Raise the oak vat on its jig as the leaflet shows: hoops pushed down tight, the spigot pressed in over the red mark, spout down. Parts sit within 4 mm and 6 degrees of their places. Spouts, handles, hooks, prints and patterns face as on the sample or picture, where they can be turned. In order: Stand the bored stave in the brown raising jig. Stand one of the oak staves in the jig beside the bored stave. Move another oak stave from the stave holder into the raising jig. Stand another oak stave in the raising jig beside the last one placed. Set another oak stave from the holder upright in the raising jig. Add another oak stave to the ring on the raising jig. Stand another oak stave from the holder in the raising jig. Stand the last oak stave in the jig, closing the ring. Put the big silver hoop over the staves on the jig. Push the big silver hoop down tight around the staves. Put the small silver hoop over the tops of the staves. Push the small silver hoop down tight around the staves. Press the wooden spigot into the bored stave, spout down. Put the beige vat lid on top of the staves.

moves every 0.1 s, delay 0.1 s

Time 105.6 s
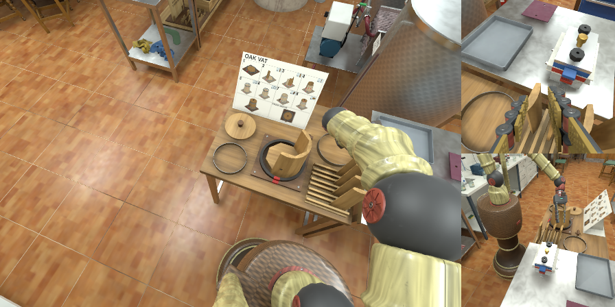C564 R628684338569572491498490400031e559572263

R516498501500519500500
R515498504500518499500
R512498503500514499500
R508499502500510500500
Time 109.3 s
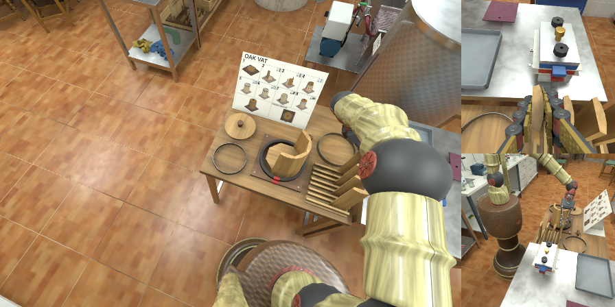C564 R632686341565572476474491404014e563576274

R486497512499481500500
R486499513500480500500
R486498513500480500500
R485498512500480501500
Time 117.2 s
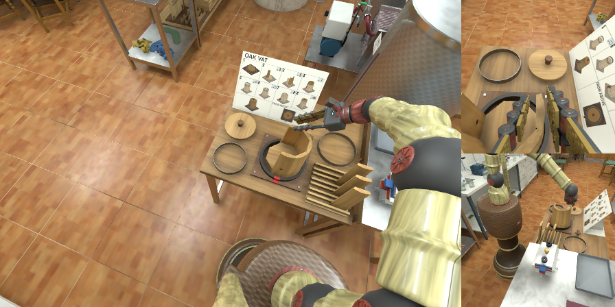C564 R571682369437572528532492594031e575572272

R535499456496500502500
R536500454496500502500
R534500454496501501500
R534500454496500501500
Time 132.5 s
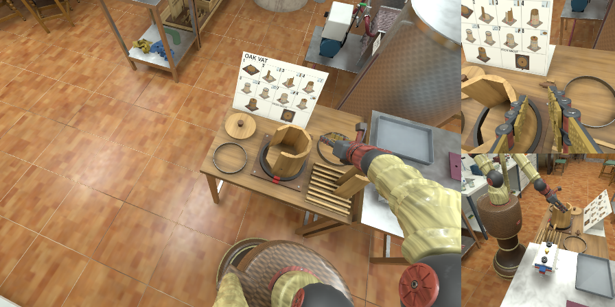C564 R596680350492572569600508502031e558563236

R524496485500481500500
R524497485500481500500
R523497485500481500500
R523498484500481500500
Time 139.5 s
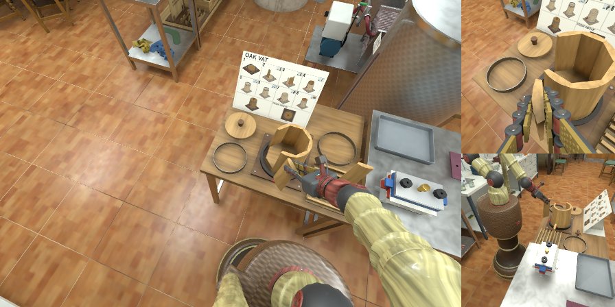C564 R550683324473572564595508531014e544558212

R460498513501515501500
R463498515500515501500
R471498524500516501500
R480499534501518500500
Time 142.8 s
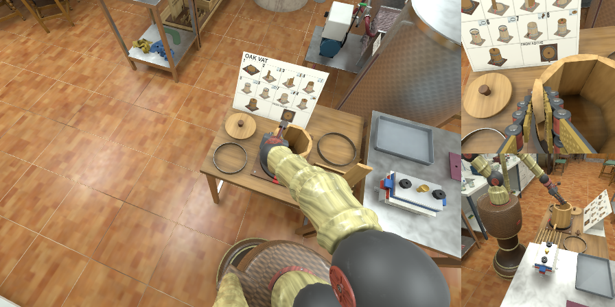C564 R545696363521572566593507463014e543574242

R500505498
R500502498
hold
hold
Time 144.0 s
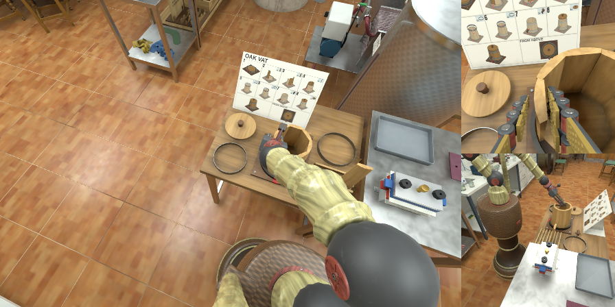C564 R545698363521572566593507463027e543574244

hold
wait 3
R500497498
R500497497
hold
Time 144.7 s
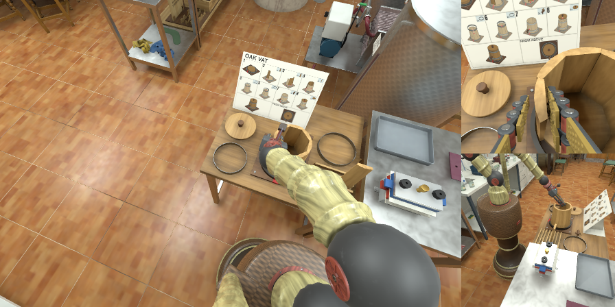C564 R545698363521572566593507463027e543574244

hold
hold
R502486498
R502472498
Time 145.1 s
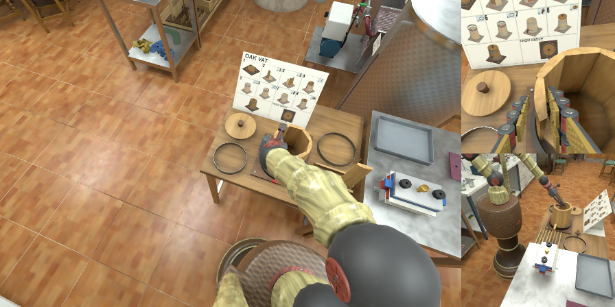C564 R545697362521572566593507463027e543573243

R502459498
R503453497
R502448498
R501448499
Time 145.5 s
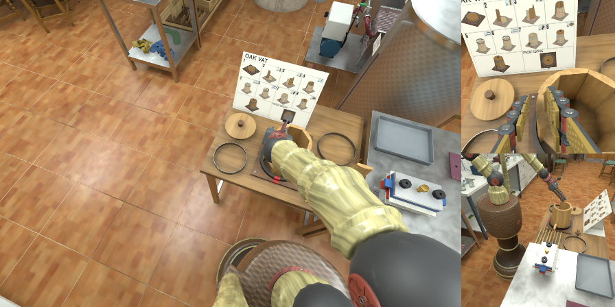C564 R546678362521572566593507463027e544559239

R500457499
R500468499
R500483498
hold
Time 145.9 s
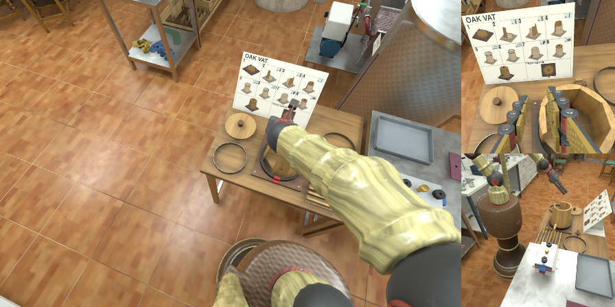C564 R546665362521572566593507463027e544549236

hold
R501497499
hold
hold
R502499497500497497500
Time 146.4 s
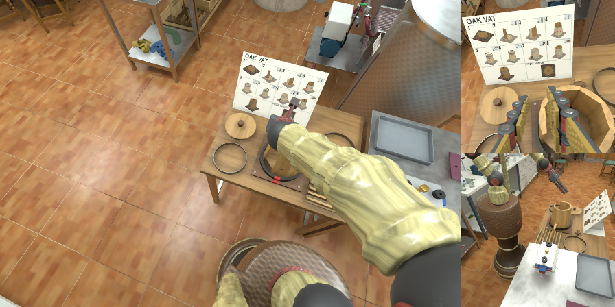C564 R546665362521572566593507463027e544549236

R505498497500493495500
R509498495500489492500
R512498494499486490500
R512499494499484489500
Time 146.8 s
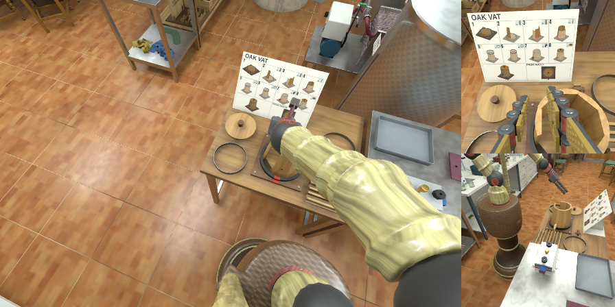C564 R548665361520571568597498474027e545549233

R512498495499484489500
R512499494499484488500
R512498494500484488500
R512498494500484489500
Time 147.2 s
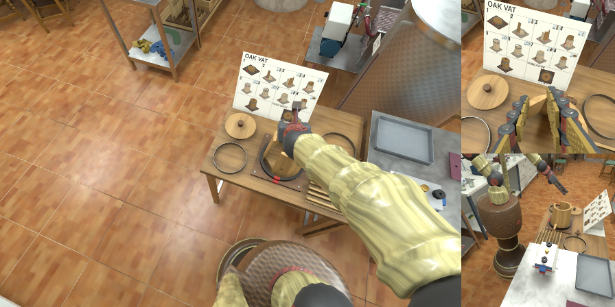C564 R553665360514569571598482498027e546551228

R512498494499485489500
R512498494499485488500
R512498495499485488500
R512498494499485488500
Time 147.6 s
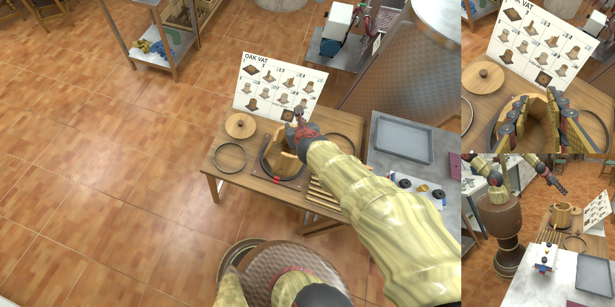C564 R558665358509568573592466520027e547555224

R512498494499485488500
R512498494499485488500
R512498494500485488500
R512499493499485488500
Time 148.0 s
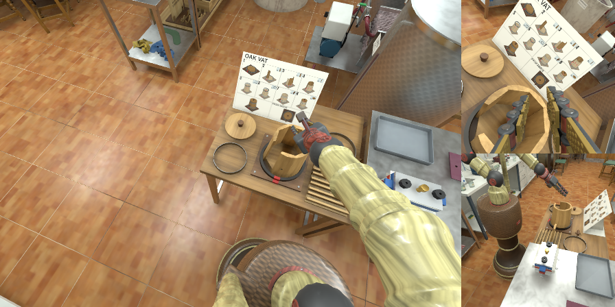C564 R562665356505568574578452540027e546559219

R512499494499485488500
R512498495499485488500
R512499494499485488500
R512498494500484487500e499507497
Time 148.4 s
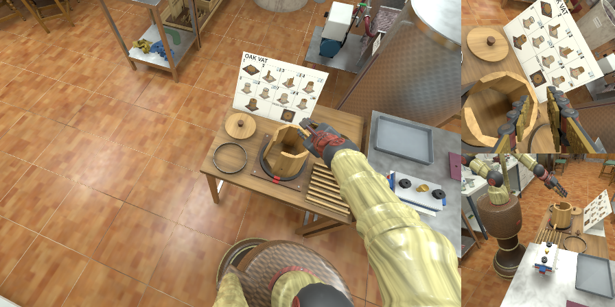C564 R567665355500568573558440556027e545565216

R512498494500484487500
R512498494499485488500
R512498494499485488500
R512499494499485488500
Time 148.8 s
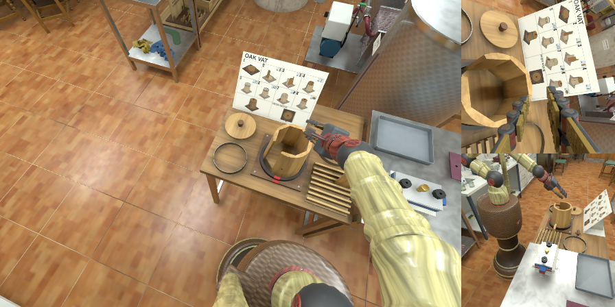C564 R572665353496569572532433567027e545567216

R512499494499485488500
R513498494499485488500
R512498494500485488500
R512499494500485488500
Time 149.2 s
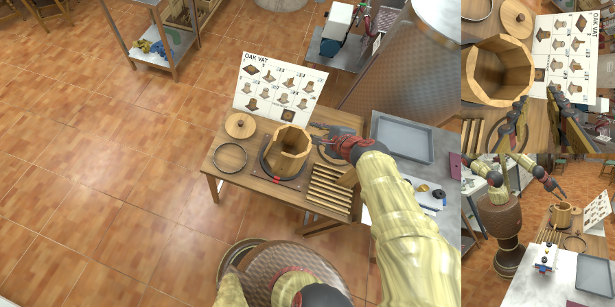C564 R577665351492571570504430571027e545569216

R512499494499485488500
R512498494499484488500
R512498494499484489500
R512498494499485489500
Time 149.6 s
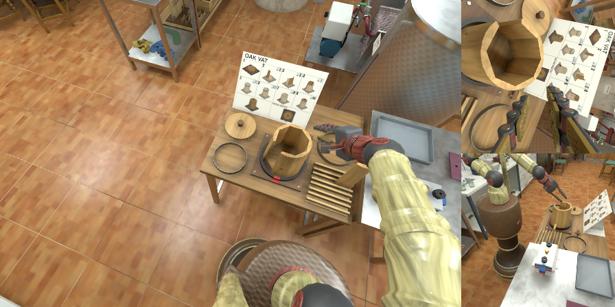C564 R582665349488573567476432570027e546569219

R513499494499485488500
R513499494499484488500
R512499493498484489500
R512499494498484489500
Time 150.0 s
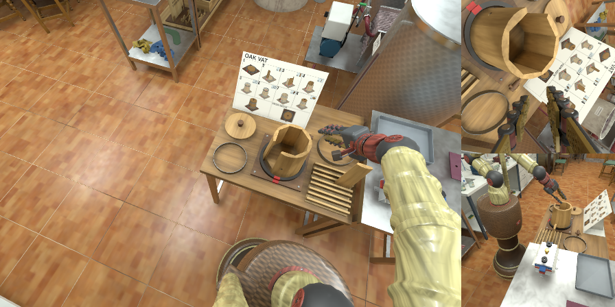C564 R587665347486577563450440562027e548569222

R512498494499484489500
R512499493499484489500
R512498494499484490500
R513499494498484490500
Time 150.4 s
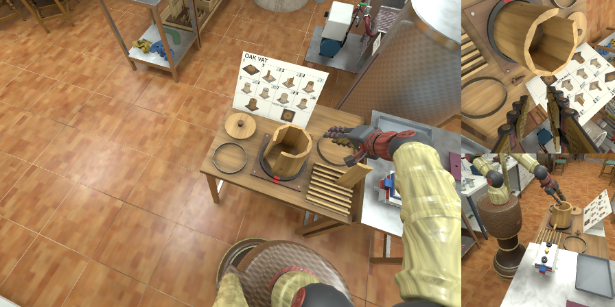C564 R592665345484580558428451549027e549570224

R513499494498484490500
R513498494498483490500
R512498493498483490500
R512499493498483490500
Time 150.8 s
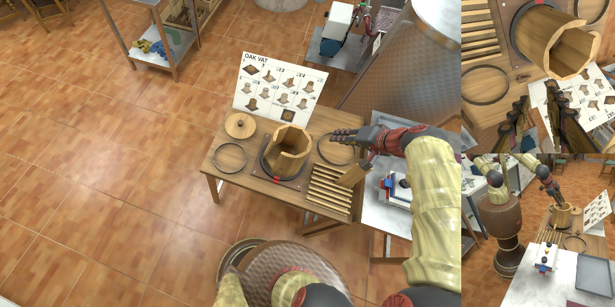C564 R597665343482584551412463530027e552570228

R512499493498483490500
R513499494498483491500
R513498494498483492500
R514498494497483492500
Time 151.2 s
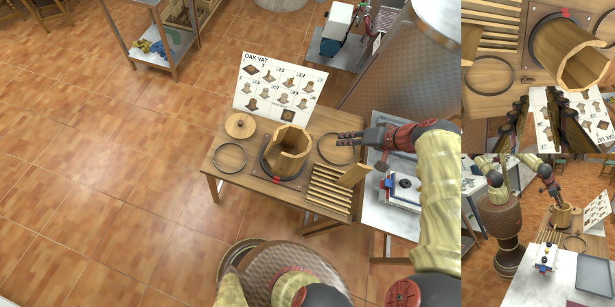C564 R602665341482588544403476508027e555570231

R513498493497483491500
R512499493497483492500
R512499493497483492500
R513498494497482493500
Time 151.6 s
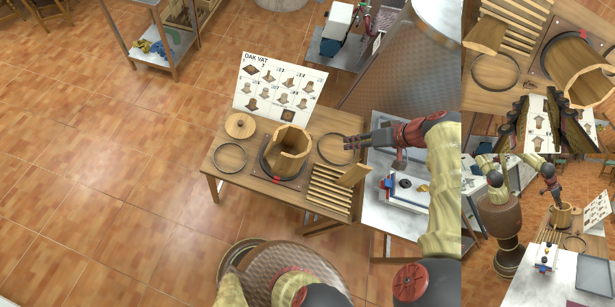C564 R607665338482592536402487484027e558570235

R513498493497482493500
R514499493496482493500
R513499493496482493500
R513498494496482494500
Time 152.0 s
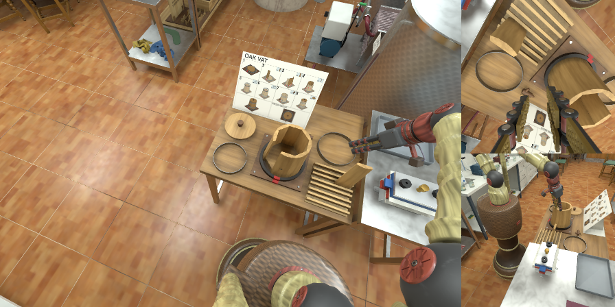C564 R613665336483595526409496459027e562569239

R513499493496482495500
R514499493495482495500
R514499493495482495500
R513499493495482496500
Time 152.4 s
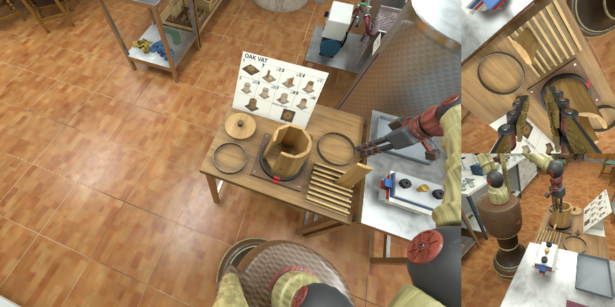C564 R618665334485598516423498436027e566570244

R513498493495482497500
R513499493494482497500
R514498493494482497500
R513499493495482497500
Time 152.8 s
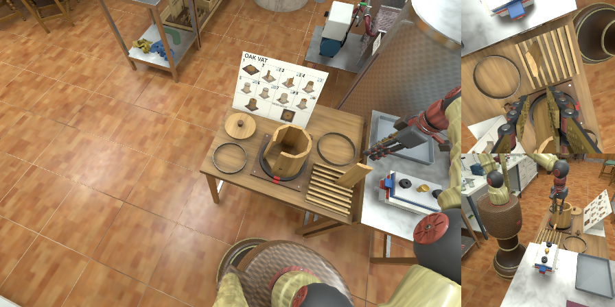C564 R624665331486599504442495419027e570570249

R513498493495483497500
R510498494496486498500
R507498496497490499500
R503499497498495499500
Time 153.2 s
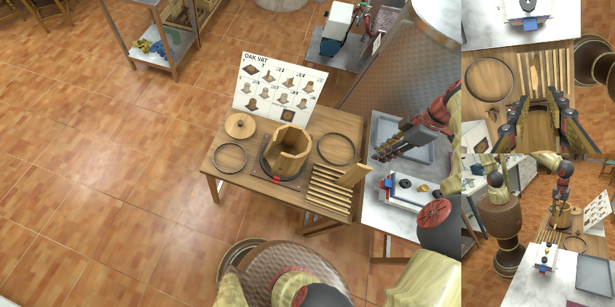C564 R628665329489599495462491408027e573571252

hold
hold
hold
R500498499
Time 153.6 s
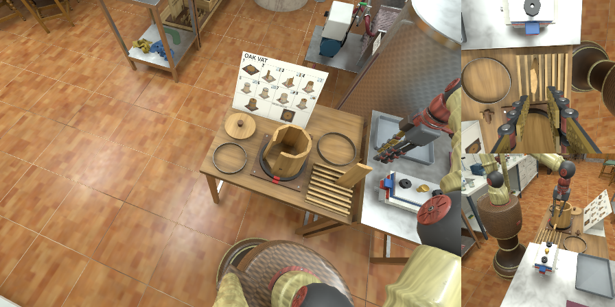C564 R629665329490599493464490407027e573571253

R500503499500500500504
R500512499
R500523499
R500530499
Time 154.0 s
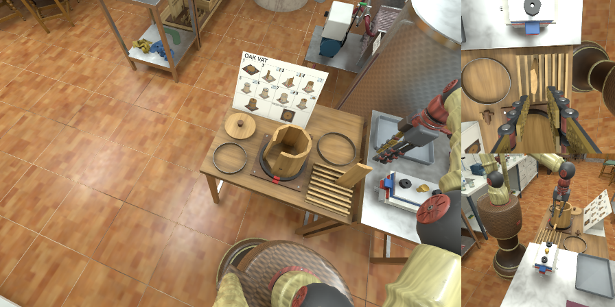C564 R629669329490599493464490407029e574572254

R500531498
R500525498
R500514499
R500505499
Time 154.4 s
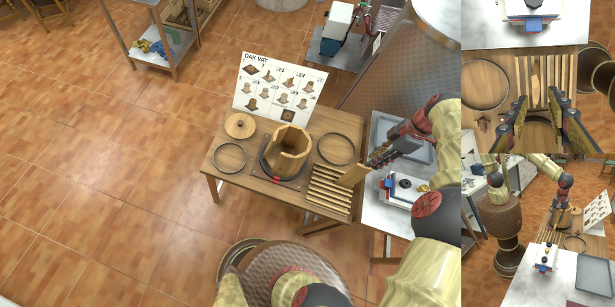C564 R629681329490599493464490407031e575575256

hold
hold
R500503499
R500509499500501500500
